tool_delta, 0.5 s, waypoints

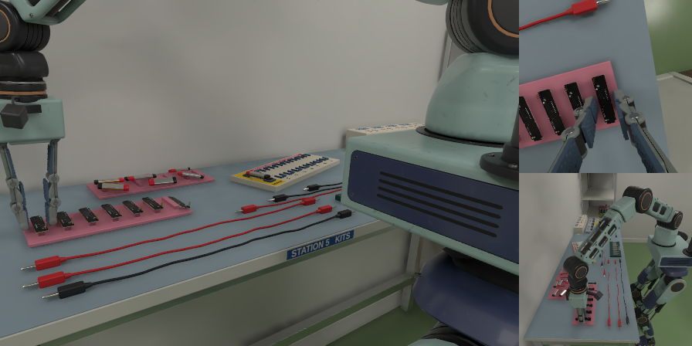R -347 248 593, 0 100 -1, -80 0 -59, 26. Base. Camera 284, 1 27 96, 100 -4 0

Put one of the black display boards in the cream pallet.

R500500500500500500486 B500500500
